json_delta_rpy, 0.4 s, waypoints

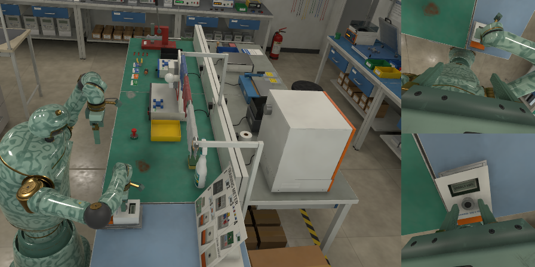R 438 -119 888, 0 1 -100, -3 -100 -1, 45. L 346 -48 1254, 0 0 -100, 0 -100 0, 110. Base. Camera 554 -1221 2107, 15 80 -58, 99 -12 9

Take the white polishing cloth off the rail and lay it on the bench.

{"right": {"position": {"x": -15.1, "y": -16.7, "z": 98.5}, "rotation": {"roll": -0.3, "pitch": -0.3, "yaw": 0.5}}, "left": {"position": {"x": -1.0, "y": -0.1, "z": 2.6}}, "base": {"forward": 0.0, "left": -0.1, "turn_left": 0.0}}
